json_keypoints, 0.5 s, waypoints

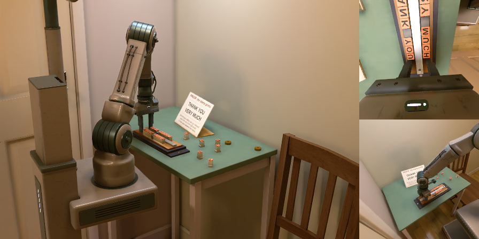R 353 379 39, 0 0 -100, -99 -16 0, 39. Base. Camera -496 -1549 843, 44 83 -34, 88 -47 0
{"arm": {"points": [352.6, 379.0, 159.1, 381.6, 383.1, 39.1, 323.8, 374.0, 39.1]}, "base": [0.0, 0.0, 0.000]}

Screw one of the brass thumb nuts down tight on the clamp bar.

{"arm": {"points": [351.9, 378.3, 174.3, 381.1, 382.2, 54.3, 323.0, 373.0, 54.3]}}
